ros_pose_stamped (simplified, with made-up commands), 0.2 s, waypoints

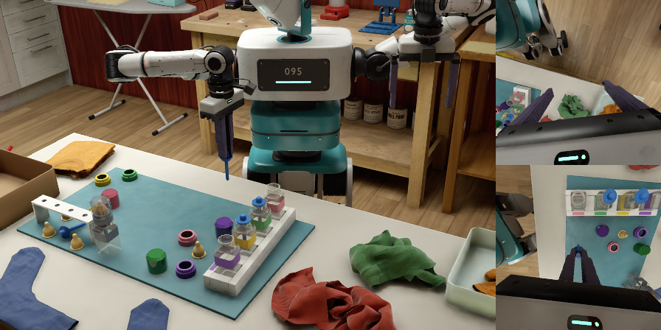R 341 -174 211, -1 -1 -100, 87 -49 0, 15. L 288 333 331, 0 0 -100, 0 100 0, 128. Base. Camera 1699 81 916, -87 -13 -48, -12 99 -5
right_pose: {position: {x: 0.3408, y: -0.1744, z: 0.2105}, orientation: {x: 0.863, y: 0.505, z: -0.005, w: 0.002}}
right_gripper: {position: 0.0146}
left_pose: {position: {x: 0.2879, y: 0.3330, z: 0.3308}, orientation: {x: 0.000, y: 1.000, z: 0.001, w: 0.000}}
left_gripper: {position: 0.1280}
base: {forward: 0.0000, left: 0.0000, turn_left: 0.000}

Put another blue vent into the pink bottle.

right_pose: {position: {x: 0.3595, y: -0.1268, z: 0.2215}, orientation: {x: 0.863, y: 0.506, z: -0.001, w: 0.000}}
right_gripper: {position: 0.0114}
left_pose: {position: {x: 0.2879, y: 0.3330, z: 0.3307}, orientation: {x: 0.000, y: 1.000, z: 0.000, w: 0.000}}
base: {forward: -0.0002, left: 0.0000, turn_left: 0.000}
